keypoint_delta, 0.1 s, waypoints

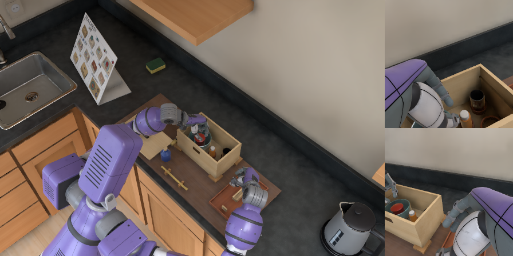R 177 1361 809, -48 81 35, 59 0 81, 34, tips 15 22 125, 23 71 125, 7 72 125, -10 40 66. L 54 1416 1056, 28 94 -22, -77 8 -64, 5, tips 15 -32 124, 16 -61 125, 7 -43 74, -10 -40 66. Base. Camera 1596, 0 79 61, 100 -1 0

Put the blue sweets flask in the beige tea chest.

R499499501500502495506502502t500500500i501500500r500500500 L418511535498488466508489468t500500500i500499500m500500499r500500500 B500500500
